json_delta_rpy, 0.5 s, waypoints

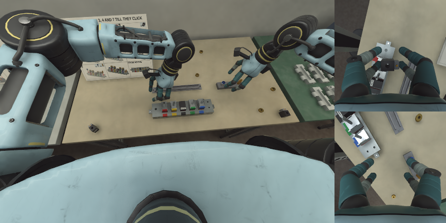R 410 -330 165, 11 19 -98, 87 -48 0, 67, tips 19 -42 131, 19 42 131, -19 41 131, -19 -41 131. L 383 16 146, -11 41 -90, 96 27 0, 34, tips 19 25 131, 19 -25 131, -19 -27 131, -19 27 131. Base. Camera 112 -8 570, 39 -4 -92, -9 -100 0

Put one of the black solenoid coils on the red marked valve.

{"right": {"position": {"x": 0.1, "y": 0.2, "z": 0.1}, "thumb": {"thumb_x": 0.0, "thumb_y": 0.3, "thumb_z": 0.0}, "index": {"index_x": 0.0, "index_y": 0.3, "index_z": 0.0}, "middle": {"middle_x": 0.0, "middle_y": 0.3, "middle_z": 0.0}, "ring": {"ring_x": 0.0, "ring_y": 0.6, "ring_z": 0.3}}, "left": {"position": {"x": -14.7, "y": -19.2, "z": -9.2}, "rotation": {"roll": 0.1, "pitch": 0.0, "yaw": -15.5}, "thumb": {"thumb_x": 0.0, "thumb_y": -0.4, "thumb_z": 0.1}, "index": {"index_x": 0.0, "index_y": -0.2, "index_z": 0.0}, "middle": {"middle_x": 0.0, "middle_y": 10.8, "middle_z": -2.7}, "ring": {"ring_x": 0.0, "ring_y": -11.5, "ring_z": -3.0}}, "base": {"forward": 0.1, "left": 0.2, "turn_left": 0.0}}
